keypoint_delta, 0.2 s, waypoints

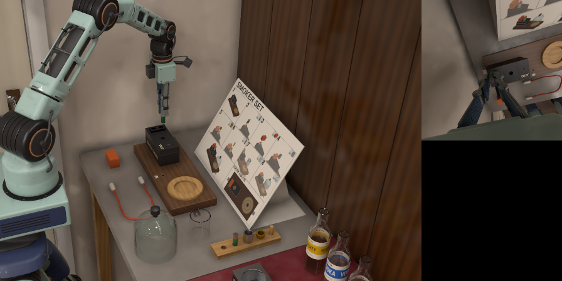R -119 1095 1787, 1 100 0, 39 -1 -92, 13. Base. Camera 1261, 2 56 83, 100 -3 0

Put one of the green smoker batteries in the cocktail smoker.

R495502492502499495498499503 B500500500
